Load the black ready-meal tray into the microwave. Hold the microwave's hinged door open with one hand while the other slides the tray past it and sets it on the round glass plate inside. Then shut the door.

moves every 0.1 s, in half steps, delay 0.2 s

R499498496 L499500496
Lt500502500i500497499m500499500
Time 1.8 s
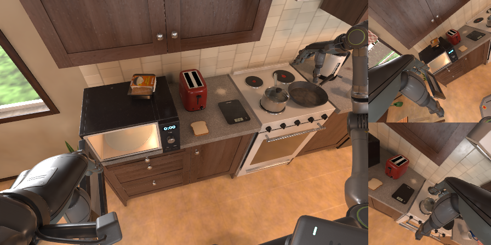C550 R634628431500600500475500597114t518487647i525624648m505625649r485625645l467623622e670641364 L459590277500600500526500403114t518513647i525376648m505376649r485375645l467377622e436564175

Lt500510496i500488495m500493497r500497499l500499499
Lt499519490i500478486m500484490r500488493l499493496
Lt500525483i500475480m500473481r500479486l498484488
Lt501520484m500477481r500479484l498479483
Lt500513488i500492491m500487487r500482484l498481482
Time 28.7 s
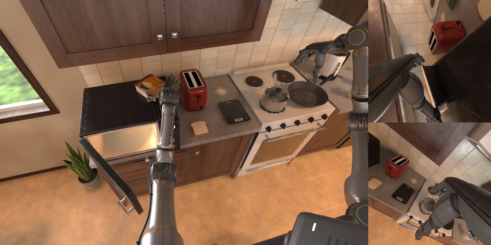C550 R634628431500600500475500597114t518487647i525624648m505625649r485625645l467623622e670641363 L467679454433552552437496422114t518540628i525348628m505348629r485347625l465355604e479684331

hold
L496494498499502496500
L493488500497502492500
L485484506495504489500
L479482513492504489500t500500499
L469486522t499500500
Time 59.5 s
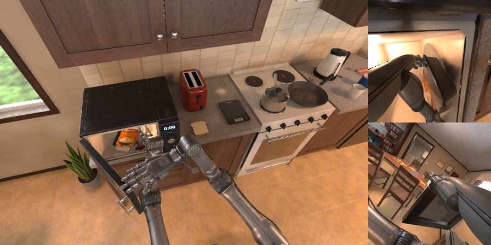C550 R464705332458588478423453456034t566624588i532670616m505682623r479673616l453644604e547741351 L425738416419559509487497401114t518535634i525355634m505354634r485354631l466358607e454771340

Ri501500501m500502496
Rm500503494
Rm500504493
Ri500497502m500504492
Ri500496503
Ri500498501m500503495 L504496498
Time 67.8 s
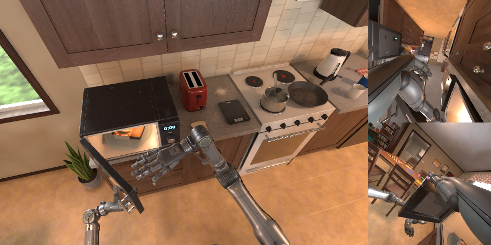C550 R475698344453587484423451460033t566624588i532670616m505679626r479673615l453644604e556737357 L421774353547449572413462531106t518536633i525409649m505415649r485413645l467391629e391813244

R609516597512522511500 L464464421462522530500i500506500m500505500r500505500l500503500
R612522594513522509500 L467446421460520529500i500506500m500505500r500505500l499500499
R614530589513524507500 L474420425460516529500i500506500m500505500r500505500l499497498
R615534584514524505500 L484396431460512529500i500506500m500505500r500505500l499496498
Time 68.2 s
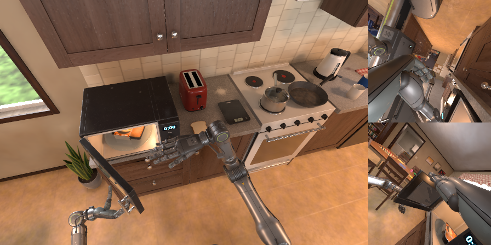C550 R491700360446584495422448465033t566624588i532671615m505679626r479673615l453644604e569743366 L416774341563472572424457549099t518536633i525417649m505421649r485420645l468401632e385799239

R616538577514524505500m500499500 L499374442467506527500i500506500m500505500r500505500l499496498
R613540572514524502500m500504495 L515362457473502524500i500506500m500505500r500505500l499491498
R604540561513522501500 L527366471481496518500i500506500m500505500r500505500
R591538549511518500500 L532382480486494512500i500506500m500505500r500505500
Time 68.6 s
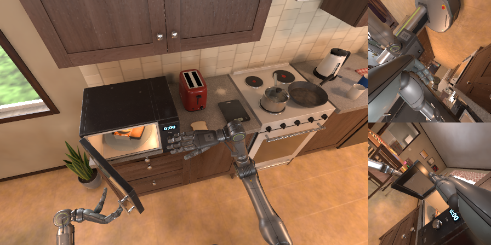C550 R508705374443582508420447472032t566624588i532671615m505676629r479673615l453644604e585751374 L413760331570497571434458563092t518536633i525424649m505427649r485426645l468402632e382781237

R571530535510514498500 L528410488i500506500m500506500r500505500
R550522522507510498500m500499500 L524434492497494503500i500506500m500506500r500505500
R532512513 L515460495i500506500m500506500r500506500
Rm500504495 Li500507500r500506500
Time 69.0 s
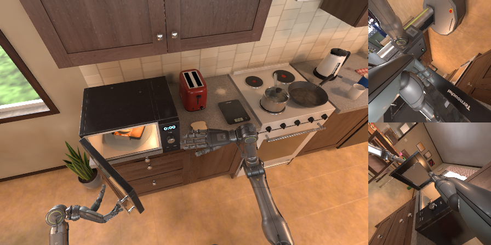C550 R522711382444581519417449477033t566624588i532671615m505679626r479673615l453644604e600757377 L418744328568508573436458564085t518536633i525432650m505434649r485432645l467395630e381767238

Lt500497503i500503499m500501499
Lt500486508i500508496m500504498
Lt500498502i500501500m500501500l500501500
Rm500504495 Lt500499500l501503500
